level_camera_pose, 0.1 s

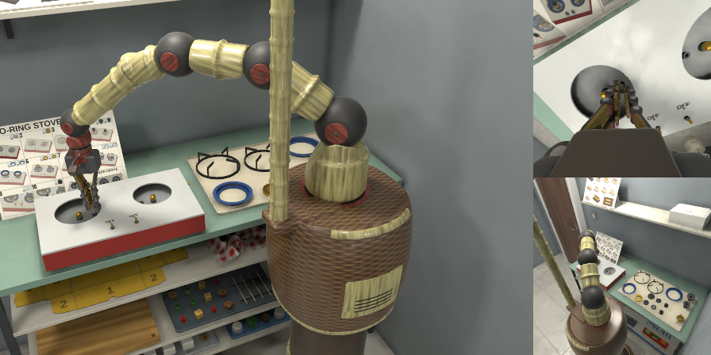R -540 979 1353, 0 100 0, 100 0 1, 7. Base. Camera 1079, 0 55 84, 100 -1 0
R365745588500600500600500501007 B500500500

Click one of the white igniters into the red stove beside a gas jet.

R365745588500600500600500501017
